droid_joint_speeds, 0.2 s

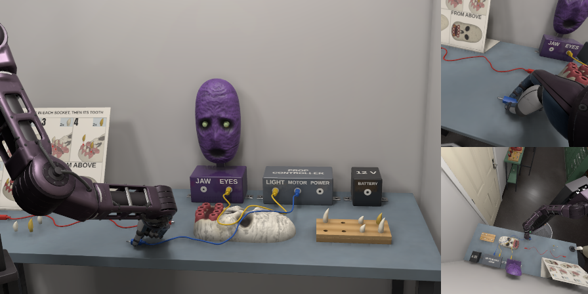R joints -42 3 66 82 94 -59 -41, 55 -440 813, 39 37 -84, 69 -73 0, 3, tips 13 27 104, 13 49 106, 5 36 58, -8 34 52, -18 34 46. Torso joints 787. Base. Camera -1090 -23 1390, 83 -48 -28, -51 -86 -5

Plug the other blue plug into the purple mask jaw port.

[-0.29, -0.08, -0.04, 0.54, 0.01, 0.16, 0.50, 1.00, 0.000, 0.000, 0.000, 0.000, 0.000, 0.000, 0.000, 0.000, 0.000, 0.000, 0.000, 0.000, 0.000, 0.000, 0.000, -0.003, 0.000, 0.000, 0.00]
